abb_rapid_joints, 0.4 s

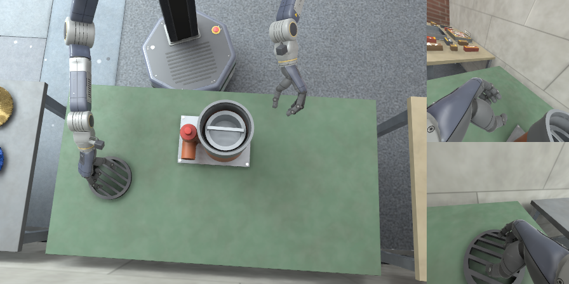R joints 52 41 -50 52 31 -35 46, 646 -442 45, 41 34 -84, 65 -76 0, 44, tips 15 6 124, 15 87 125, 7 43 74, -10 40 66, -21 39 60. L joints 62 55 -90 97 13 -43 116, 623 203 220, 57 -59 -57, -72 -69 0, 34, tips 15 -22 124, 21 -71 125, 4 -71 126, -13 -72 122, -28 -74 109. Torso joints 587. Base. Camera 874 -92 1308, -19 4 -98, 28 96 -1
T_ROB_R: MoveAbsJ [52.2,41.4,-50.1,52.0,31.1,-34.7,45.8], vmax, fine, tool0;
T_ROB_R: g_MoveTo 43.8;
T_ROB_R: Set_thumb [14.7,6.3,124.2];
T_ROB_R: Set_index [14.9,87.0,125.3];
T_ROB_R: Set_middle [6.7,43.2,73.6];
T_ROB_R: Set_ring [-9.7,40.2,65.9];
T_ROB_R: Set_little [-21.0,39.2,59.8];
T_ROB_L: MoveAbsJ [61.8,54.6,-90.2,97.4,13.0,-42.7,115.6], vmax, fine, tool0;
T_ROB_L: g_MoveTo 33.7;
T_ROB_L: Set_thumb [15.2,-22.5,124.1];
T_ROB_L: Set_index [20.9,-71.1,125.2];
T_ROB_L: Set_middle [3.9,-71.2,125.7];
T_ROB_L: Set_ring [-12.7,-71.8,121.8];
T_ROB_L: Set_little [-27.8,-73.7,109.3];
Set_torso [587.4];
Set_base [0.0,0.0,0.0];

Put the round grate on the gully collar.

T_ROB_R: MoveAbsJ [50.5,40.7,-49.8,46.6,32.8,-29.7,43.5], vmax, fine, tool0;
T_ROB_R: g_MoveTo 43.7;
T_ROB_R: Set_thumb [14.6,6.4,124.3];
T_ROB_R: Set_index [14.9,86.7,125.8];
T_ROB_R: Set_middle [6.7,43.2,73.7];
T_ROB_R: Set_ring [-9.7,40.2,65.5];
T_ROB_R: Set_little [-20.7,39.2,59.8];
T_ROB_L: g_MoveTo 33.9;
T_ROB_L: Set_thumb [15.2,-22.6,124.1];
T_ROB_L: Set_index [20.8,-71.2,125.2];
T_ROB_L: Set_middle [4.1,-72.0,125.1];
T_ROB_L: Set_ring [-12.7,-72.8,121.5];
T_ROB_L: Set_little [-27.8,-74.3,109.3];
